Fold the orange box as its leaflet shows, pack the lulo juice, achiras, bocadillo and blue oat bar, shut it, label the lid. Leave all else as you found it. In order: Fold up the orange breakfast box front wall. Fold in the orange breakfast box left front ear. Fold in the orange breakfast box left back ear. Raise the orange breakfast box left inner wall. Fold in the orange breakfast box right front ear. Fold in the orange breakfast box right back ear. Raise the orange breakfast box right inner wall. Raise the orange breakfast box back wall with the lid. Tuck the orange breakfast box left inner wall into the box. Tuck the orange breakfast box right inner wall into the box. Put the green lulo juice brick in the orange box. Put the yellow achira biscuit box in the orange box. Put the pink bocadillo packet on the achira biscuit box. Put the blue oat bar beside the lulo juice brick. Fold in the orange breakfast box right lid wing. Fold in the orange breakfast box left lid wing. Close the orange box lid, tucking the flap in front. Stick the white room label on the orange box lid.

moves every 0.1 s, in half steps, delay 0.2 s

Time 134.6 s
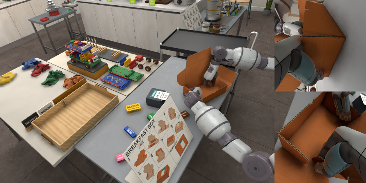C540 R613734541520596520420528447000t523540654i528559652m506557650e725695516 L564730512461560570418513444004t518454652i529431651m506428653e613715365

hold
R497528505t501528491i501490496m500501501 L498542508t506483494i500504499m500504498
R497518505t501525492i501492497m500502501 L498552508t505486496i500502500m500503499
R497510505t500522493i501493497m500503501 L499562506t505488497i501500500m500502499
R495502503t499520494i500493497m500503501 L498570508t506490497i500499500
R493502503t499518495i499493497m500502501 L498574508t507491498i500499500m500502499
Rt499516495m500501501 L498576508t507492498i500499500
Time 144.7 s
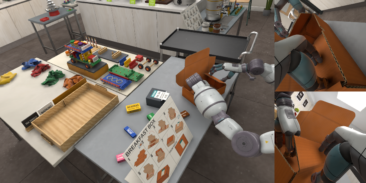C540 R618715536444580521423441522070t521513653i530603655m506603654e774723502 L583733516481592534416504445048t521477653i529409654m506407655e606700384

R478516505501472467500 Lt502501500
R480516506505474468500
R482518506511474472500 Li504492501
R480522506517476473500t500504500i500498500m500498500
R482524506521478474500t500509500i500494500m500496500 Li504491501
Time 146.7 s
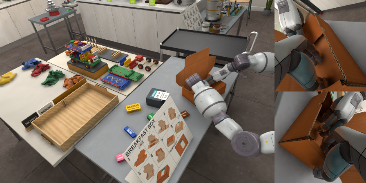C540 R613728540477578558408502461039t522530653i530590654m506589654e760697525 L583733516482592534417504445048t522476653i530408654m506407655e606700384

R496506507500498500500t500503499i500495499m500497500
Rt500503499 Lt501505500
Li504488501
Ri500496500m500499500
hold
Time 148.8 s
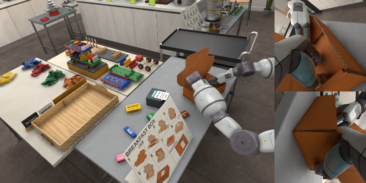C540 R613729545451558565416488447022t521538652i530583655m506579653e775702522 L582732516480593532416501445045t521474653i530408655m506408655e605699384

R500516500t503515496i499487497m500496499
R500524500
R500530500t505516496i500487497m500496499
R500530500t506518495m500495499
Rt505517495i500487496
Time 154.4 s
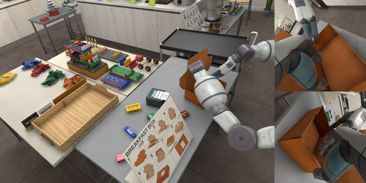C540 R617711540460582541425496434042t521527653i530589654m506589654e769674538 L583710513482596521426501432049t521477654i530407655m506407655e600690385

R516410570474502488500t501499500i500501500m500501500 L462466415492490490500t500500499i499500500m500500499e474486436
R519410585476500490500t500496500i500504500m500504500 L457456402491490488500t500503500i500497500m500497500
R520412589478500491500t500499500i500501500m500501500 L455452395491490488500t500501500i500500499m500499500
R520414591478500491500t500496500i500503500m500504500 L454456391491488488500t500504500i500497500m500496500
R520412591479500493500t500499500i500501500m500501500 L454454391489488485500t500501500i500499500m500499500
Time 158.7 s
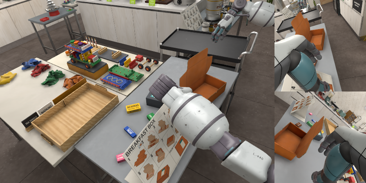C540 R629663582477597500422481441062t521517653i530599654m506599654e749647543 L541664409522597490458500409073t521489653i530395655m506395654e584634309

Le504470493
Le504468493
Le503466495
Le503468497
Le503468497
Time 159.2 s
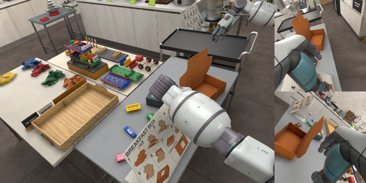C540 R629663582477597500422481441062t521517653i530599654m506599654e749647543 L541664409522597490458500409073t521489653i530395655m506395654e584625308

Le503474497
hold
L498496500
hold
hold
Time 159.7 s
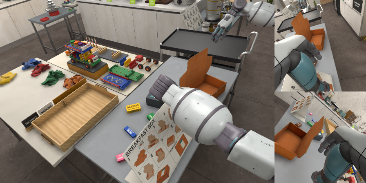C540 R629663582477597500422481441062t521517653i530599654m506599654e749647543 L541664409522597490458500409073t521489653i530395655m506395654e585620308

hold
B500501498
B500505490
B499512477
B499519463
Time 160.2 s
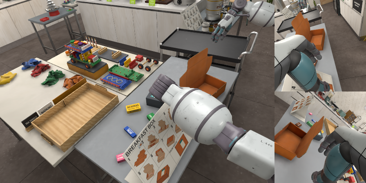C540 R631663582477597500421481442062t521517653i530599654m506599654e750647543 L541664410522597490457500410073t521489653i530395655m506395654e584620309

B500526452
L498502500 B500530444
B500533439
B500533438
B500531441
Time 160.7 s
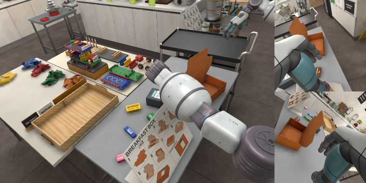C540 R661663590477597505412481457062t521517653i530599654m506599654e771647529 L541664438520597486441500419073t521489653i530395655m506395654e564620330

B499527448
B499522457
B500516469
B500509484
B500503495
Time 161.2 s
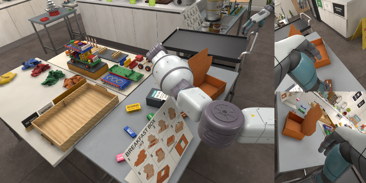C540 R691663592478597509405481474062t521517653i530599654m506599654e789647513 L546664464517597482428500431073t521489653i530395655m506395654e550620354

B500502499
B500506498
B499511496
B499515495
B499518493
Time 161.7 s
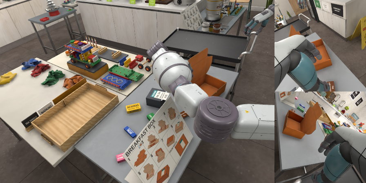C540 R693663592478597509405481475062t521517653i530599654m506599654e788647510 L545664466517597482427500432073t521489653i530395655m506395654e547620355

B498521492
B498525491
B498527490
B499530489
B498532488
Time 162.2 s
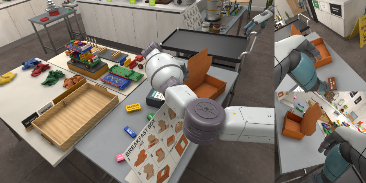C540 R689663587479597509404481478062t521517653i530599654m506599654e782647502 L538664465516597482425500434073t521489653i530395655m506395654e536620355

B498534487
B498535486
B498537486
B498538486
B498538486
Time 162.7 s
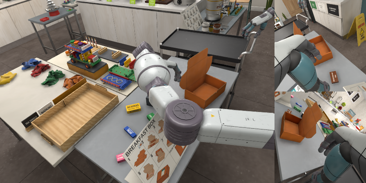C540 R684663579479597511403481483062t521517653i530599654m506599654e773647491 L527664466515597481421500438073t521489653i530395655m506395654e520620356

B498538485
B498539485
B498539485
B497538486
B497536487
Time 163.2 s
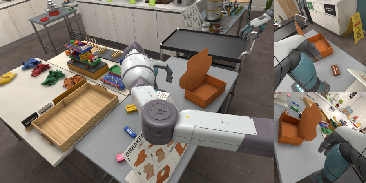C540 R677663572480597512402481488062t521517653i530599654m506599654e761647478 L514664467514597480418500443073t521489653i530395655m506395654e501620358

B498535487
B498533487
B498531488
B499528489
B499526490
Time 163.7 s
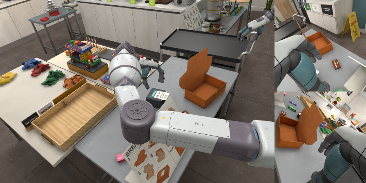C540 R671663565481597513402481493062t521517653i530599654m506599654e751647468 L503664468513597479415500447073t521489653i530395655m506395654e485620360

B498523491
B498520493
B499517494
B499513495
B500509496
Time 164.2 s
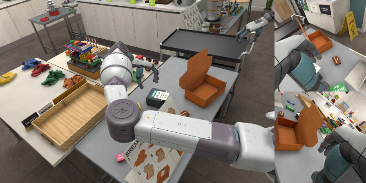C540 R667663561481597513402481496062t521517653i530599654m506599654e743647461 L496664469513597479414500449073t521489653i530395655m506395654e474620362

B500506498
hold
hold
hold
L502524499
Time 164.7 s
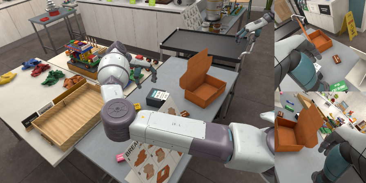C540 R666663560481597513402481497062t521517653i530599654m506599654e742647460 L494664470513597479413500450073t521489653i530395655m506395654e472620362

L502554499
L502580499
L504596499e498522500
L505610497e499526498
L507614497e500530502
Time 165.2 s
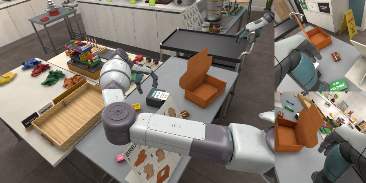C540 R666663560481597513402481497062t521517653i530599654m506599654e742647460 L495680470512597478413500450073t521489653i530395655m506395654e472625362

L507614497e501532506
L506600499e502528509
L505584497
L502562499
L502534499
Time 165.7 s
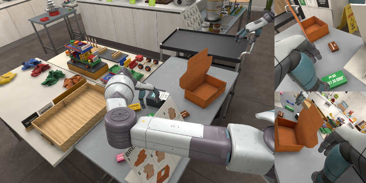C540 R666663560481597513402481497062t521517653i530599654m506599654e742647460 L497708469513597478413500450073t521489653i530395655m506395654e472633364

L502510500
hold
hold
hold
hold
L508526483500498500500
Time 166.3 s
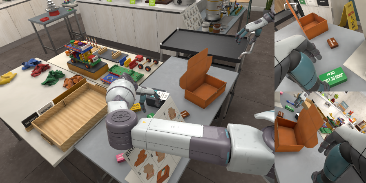C540 R666663560481597513402481497062t521517653i530599654m506599654e742647460 L497712469512597479413500450073t521489653i530395655m506395654e472634364

L518554469t500498500i500501500m500502500
L516568469m500501500e496514483
L509566480502498500500t501494500i500503500m500502500e498512491
L504560491t500498500m500503500
L500554498500500500500i500501500m500501500
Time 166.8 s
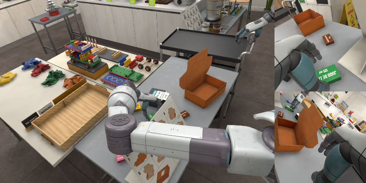C540 R666663560481597513402481497062t521517653i530599654m506599654e742647460 L500725464512597479414500449069t521486653i530396655m506396654e471637361

L500534500t500497500i500503500m500502500
Lt500499500i500501500
Lt500499500i500501500m500501500
Lt500495500i500503500m500502500
Lt500498500m500503500
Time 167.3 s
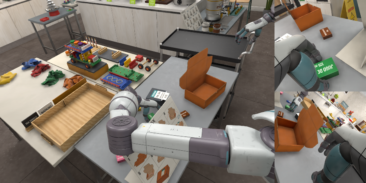C540 R666663560481597513402481497062t521517653i530599654m506599654e742647460 L500733464512597479414500449064t521483653i530399655m506399654e472640362

Lt500496500i500505500m500505500
Lt500496500i500505500m500505500
Li500505500m500505500
Lt500497500i500506500m500505500
Lt500496500i500506500m500505500
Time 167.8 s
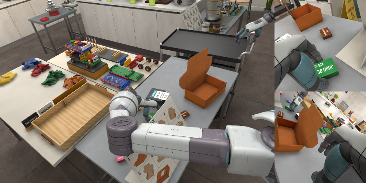C540 R666663560481597513402481497062t521517653i530599654m506599654e742647460 L500733464512597479414500449052t522478653i530406655m506405654e472640362

Lt500496500i500506500m500505500
Lt500501500i500501500m500505500
Lt500499500i500502500m499500500
Lt500494499i500504499
Lt500489498i500506498m500500499
Lt500489498i500506498m501503499
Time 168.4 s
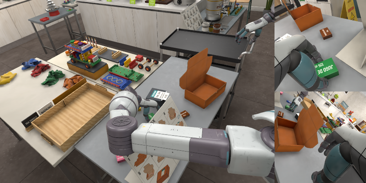C540 R666663560481597513402481497062t521517653i530599654m506599654e742647460 L500733464512597479414500449046t522477654i530411655m505410655e472640362

hold
Li500507499
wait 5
L500498500t502491499
hold
hold
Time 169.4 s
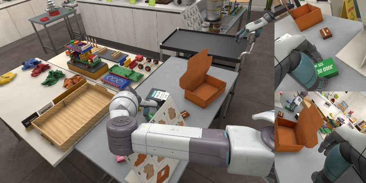C540 R666663560481597513402481497062t521517653i530599654m506599654e742647460 L500733463512597479414500449044t521475653i530411654m506410654e472640362

hold
L500470500
L500438502
L500424502e495470486
L502432499
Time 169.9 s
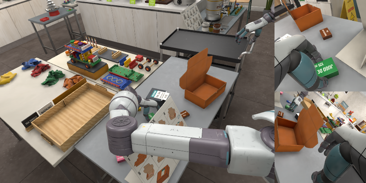C540 R666663560481597513402481497062t521517653i530599654m506599654e742647460 L500729464512597479414500449044t522475653i530411654m506410654e471638360

L500458500
L500486500
hold
hold
L502474500500498500500
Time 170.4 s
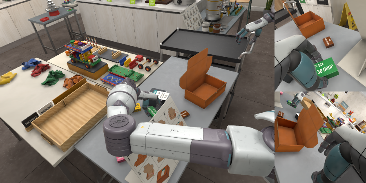C540 R666663560481597513402481497062t521517653i530599654m506599654e742647460 L500717464512597479414500449044t522475653i530411654m506410654e471635358

L512448503500494500500
L544440514500482500500
L578450527500468500500e497480487
L600458536500458500500e497478485
L610462540500452500500e498480491
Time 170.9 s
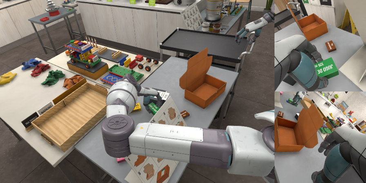C540 R666663560481597513402481497062t521517653i530599654m506599654e742647460 L506707466514597480419500441044t522475653i530411654m506410654e470632355

L612468539500450500500e500480500
L610468538502450500500e503478513
L604470539502454500500e505472522
L596480537502458499500e510474537
L591484542502458499500
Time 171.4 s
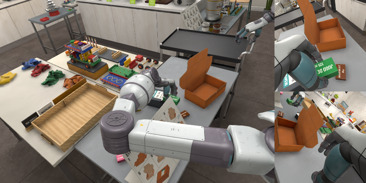C540 R666663560481597513402481497062t521517653i530599654m506599654e742647460 L536698476521597488453499412044t522475653i530411654m506410654e471625358

L588492545502458500500
Re500502500 L587494547502460500500e522498571
L592500555502458500500e526528582
L596506562501452502500e539532604
L600512571501450502500e559522625
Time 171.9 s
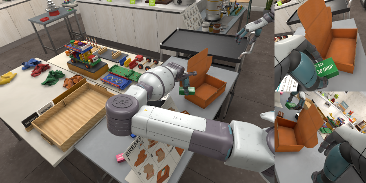C540 R666663560481597513402481497062t521517653i530599654m506599654e742647460 L560695488524597497489499401044t522475653i530411654m506410654e476624376

L602514580502450500500e575512635
L601526579502448500500e589518638
L598530581501448502500e600522634
L594526580501452502500e610520627
L589524574501454502500e617518616
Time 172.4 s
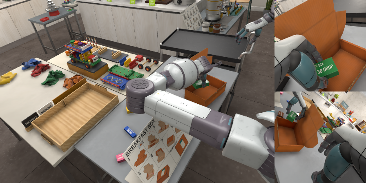C540 R666663560481597513402481497062t521517653i530599654m506599654e742647460 L587699508524597508535499406044t522475653i530411654m506410654e497629410

L576522561501460502500e606520593
L558516549503468503500e587516568
L534510529501480502500
L514506510
hold
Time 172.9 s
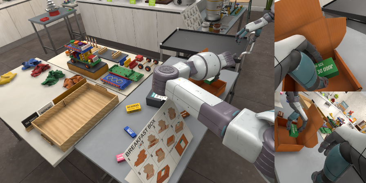C540 R666663560481597513402481497062t521517653i530599654m506599654e742647460 L607705525519597516566499424044t522475653i530411654m506410654e521633431

hold
L498522500
L500548502
L500570502e509536504
L498576501e511536505
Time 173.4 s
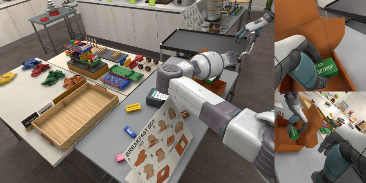C540 R666663560481597513402481497062t521517653i530599654m506599654e742647460 L607708525518597516567500426044t522475653i530411654m506410654e522636432

L498578500502500500500e510540502
L499576498e510540502
L500558498
L500538500t501492499i500505500m499502500
L500516502t500497500i500502500m500501500
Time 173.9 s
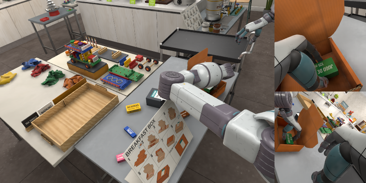C540 R666663560481597513402481497062t521517653i530599654m506599654e742647460 L607729525518597516567500426044t522475653i530411654m506410654e525646432

Lt500501500i500500499m501500500
Li500499500m501499500
Lt500501500i500499500
Lt500501500i500499500m500499500
Lt500503500i500497500m500497500
